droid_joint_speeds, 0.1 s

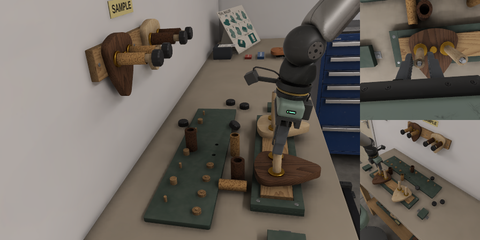R joints -21 5 2 131 -7 35 29, 400 142 125, 17 1 -98, 0 -100 -1, 28. Torso joints 533. Base. Camera 430 763 482, 27 -87 -42, -96 -26 -9

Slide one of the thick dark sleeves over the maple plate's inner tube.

[0.01, -0.09, 0.01, -0.04, 0.03, 0.13, -0.03, 0.75, 0.001, 0.000, 0.000, 0.00]
